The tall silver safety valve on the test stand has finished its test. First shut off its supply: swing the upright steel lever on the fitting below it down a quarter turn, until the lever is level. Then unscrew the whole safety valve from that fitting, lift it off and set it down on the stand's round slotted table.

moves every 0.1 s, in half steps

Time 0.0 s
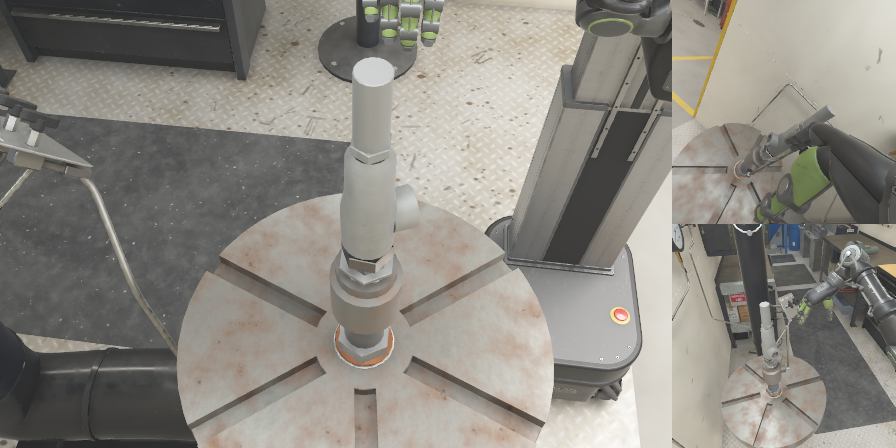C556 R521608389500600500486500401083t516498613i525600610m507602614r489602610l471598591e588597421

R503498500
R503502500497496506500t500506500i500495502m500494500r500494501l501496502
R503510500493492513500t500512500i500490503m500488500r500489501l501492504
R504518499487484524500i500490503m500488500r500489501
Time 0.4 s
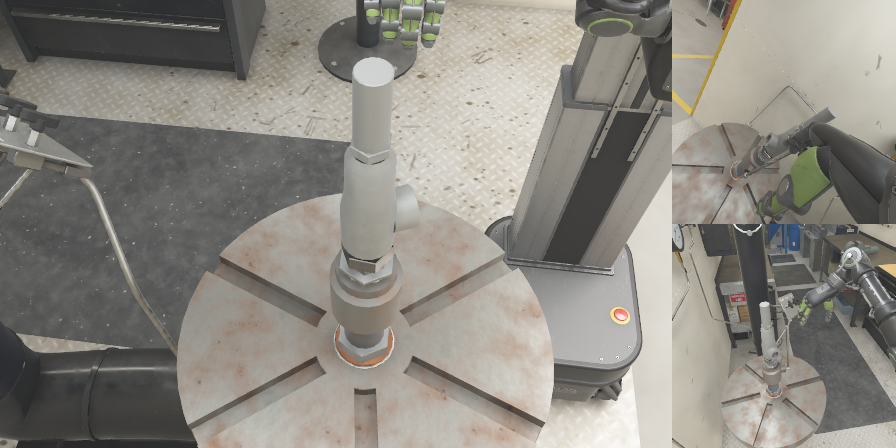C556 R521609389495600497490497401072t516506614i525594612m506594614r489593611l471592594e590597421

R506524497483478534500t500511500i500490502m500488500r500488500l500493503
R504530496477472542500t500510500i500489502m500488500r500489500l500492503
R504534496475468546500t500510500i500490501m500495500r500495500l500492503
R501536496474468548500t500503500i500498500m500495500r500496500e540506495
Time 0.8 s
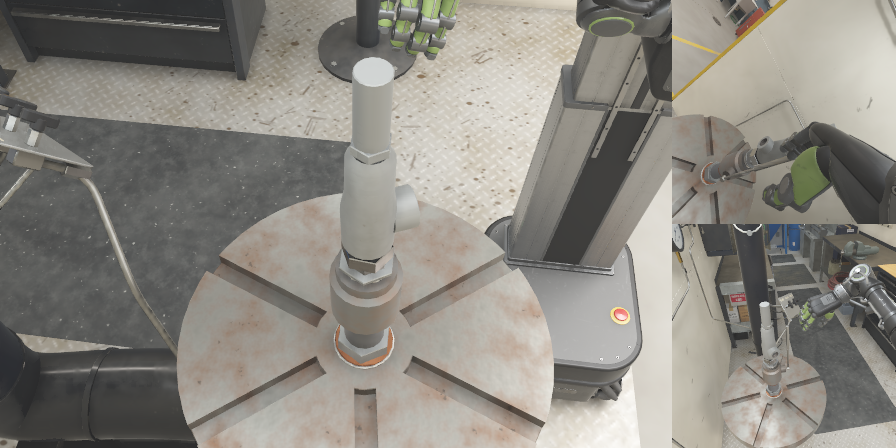C556 R521614388473594481509483402051t516516614i525583614m506583614r489583611l471585597e600597422

R501534496474468548500t500502500i500497500r500498500l501498501e530510488
R500536494473468549500t500499500i500502500m500499500l501498500e519512482
R500534494475466549500t501510498i500497500m500498499e509504492
R499534496475466549500t500502500i500503500m500499500
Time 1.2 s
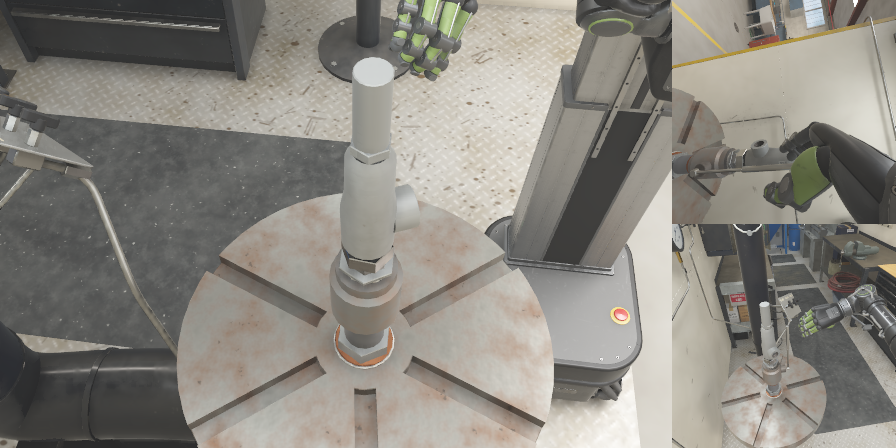C556 R520621386451576457537473411047t516518613i525582614m506581614r489581611l473579598e604598419

R499536496474466551500t500502500i500498500
R497536494473468549500
R497536491473468549500t500502500i500501500m500499500
R496534490474466548500t501516496i499496500m500496499
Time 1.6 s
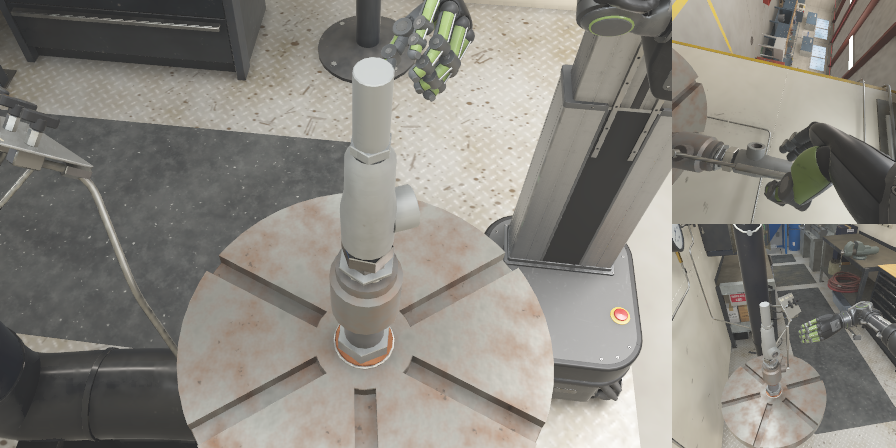C556 R519628384443544431567476429043t516521613i525582614m506580614r489581611l473578598e600596422

R494536489475466549500t500499500i500501500m500500499
R492534486475470546500i500498500m500501500
R490530484477472542500
R492524483481476535500e439506509
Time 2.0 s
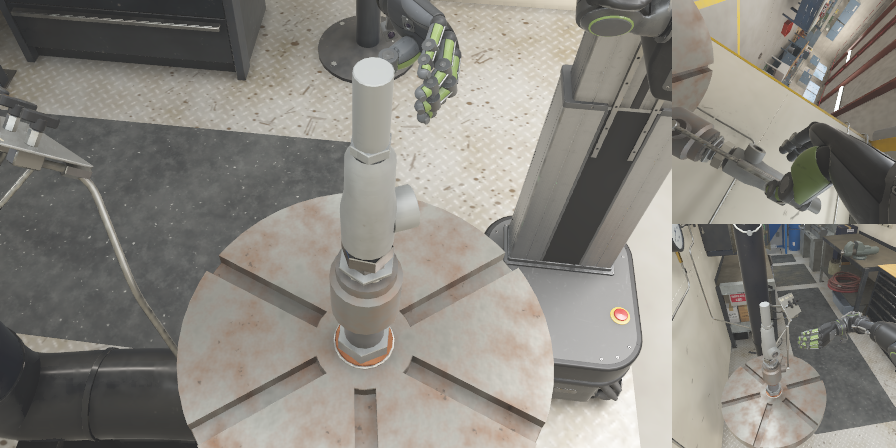C556 R517633381448518416583487446042t516521613i525580614m506580614r489581611l473578598e588596423

R493520484486480531500e446508508
R496514484488484525500
R494508486490488518500
R497502489494492511500
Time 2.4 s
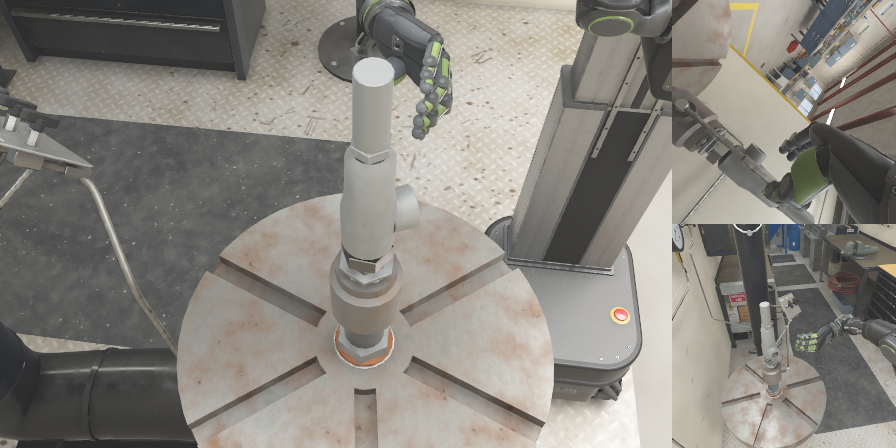C556 R515636378457502410590499457044t516520613i525580614m506580614r489581611l473578598e579598424

R499500493
hold
hold
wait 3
R504498501
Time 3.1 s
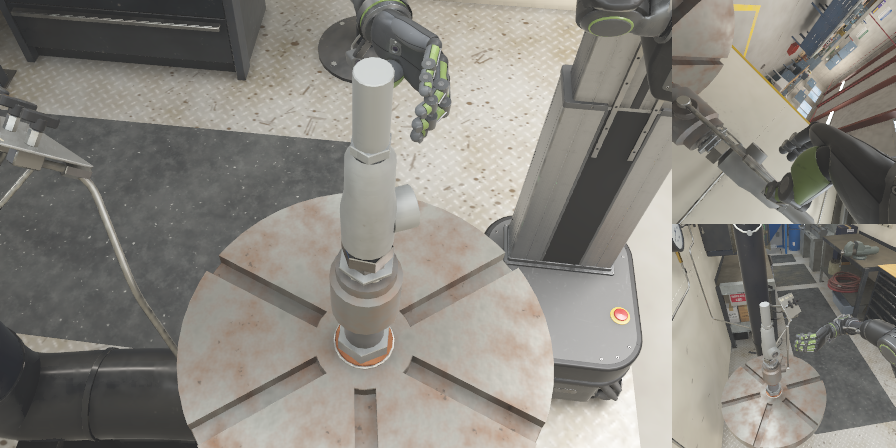C556 R515636377458500409591500458044t516520613i525580614m506580614r489581611l473578598e578598424

hold
hold
hold
R499498493t500503500i500501500m500497500r500497500l499496501
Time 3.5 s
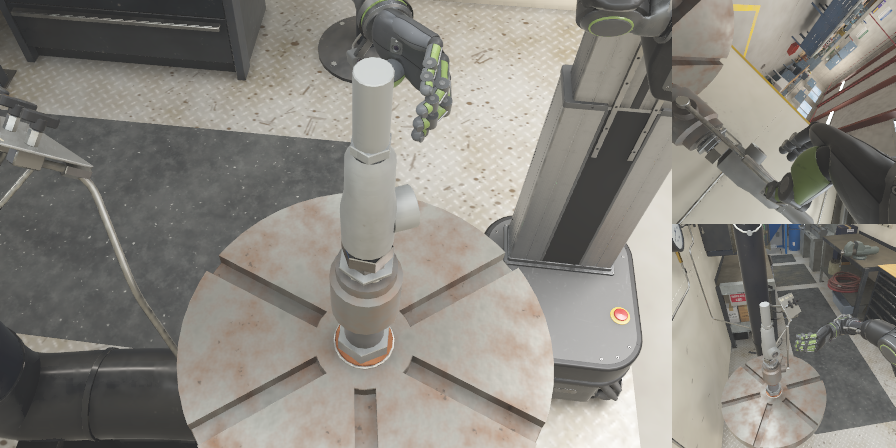C556 R515636377458500409591500458044t516520613i525580614m506580614r489581611l473578598e578598424

R496496484t500505500i500499500m500495500r500495500l499494501
R492496477t500505500r500495500
R490496476t500504500m500495500r500495500l500496500
R490498473t500504500m500495500r500495500l500498500
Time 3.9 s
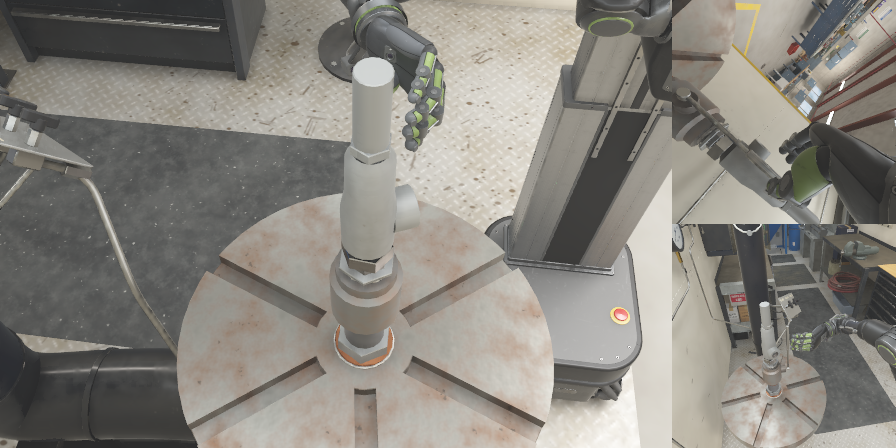C556 R513636373458500409591500458035t516525613i525579614m506575614r489575611l472572599e577599423

R490498476r500495500
R493498479t500504500i500505500m500495500r500495500l500501500
R495498483t500504500m500495500r500495500
R497498489t500504500r500495500
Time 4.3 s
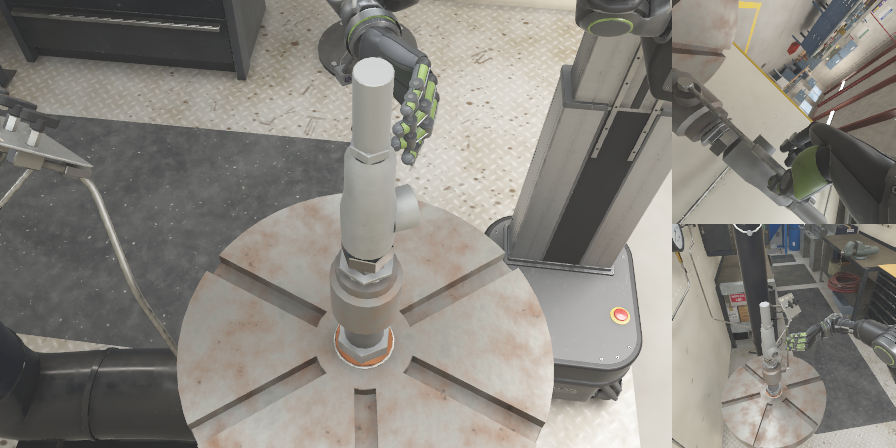C556 R511636369458500409591500458030t516529613i525584614m506569614r489569611l472572599e576600422

R499498493t500504500m500495500r500495500l500505500
R500498497t500504500m500495500r500495500
R499498499t500504500m500495500r500495500
R490498501499500493500t500504500m500495500r500494500l500502500
